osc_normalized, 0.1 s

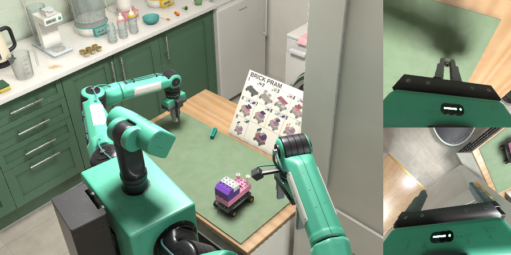R 363 -291 352, 0 0 -100, 30 96 0, 110. L 553 655 66, 0 0 -100, 98 20 0, 14. Base. Camera -309 -966 1314, 41 70 -58, 83 -55 -8

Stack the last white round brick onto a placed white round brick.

[0.000, 0.000, 0.000, 0.000, 0.000, 0.000, -1.00, -0.013, -0.149, 0.024, 0.000, 0.000, 0.000, 0.99, 0.000, 0.000, 0.000]
